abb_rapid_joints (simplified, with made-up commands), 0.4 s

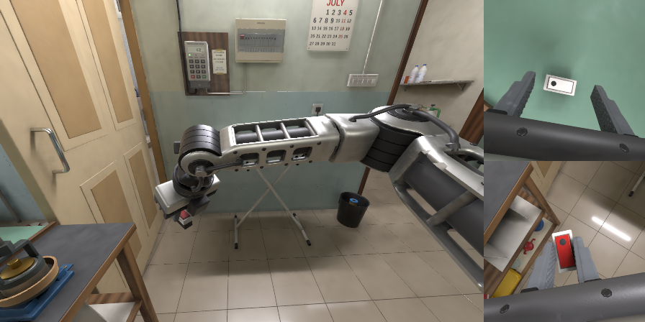R joints 109 16 -95 104 -99 66 56, 453 66 151, 42 32 -85, 60 -80 0, 24. L joints 92 73 -92 67 -121 97 102, 406 652 79, -18 50 -85, 94 33 0, 73. Torso joints 299. Base. Camera 131 -17 408, 91 -17 -39, -18 -98 0
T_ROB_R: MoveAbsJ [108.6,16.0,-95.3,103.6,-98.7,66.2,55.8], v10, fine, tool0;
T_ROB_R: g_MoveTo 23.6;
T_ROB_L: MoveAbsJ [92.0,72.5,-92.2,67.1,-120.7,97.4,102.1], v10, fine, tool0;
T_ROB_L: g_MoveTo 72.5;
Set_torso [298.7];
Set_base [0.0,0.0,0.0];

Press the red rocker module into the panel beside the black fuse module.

T_ROB_R: g_MoveTo 0.0;
T_ROB_L: MoveAbsJ [87.2,72.8,-93.1,66.4,-119.8,91.9,103.7], v100, fine, tool0;
T_ROB_L: g_MoveTo 69.6;
Set_base [-0.1,0.0,0.0];
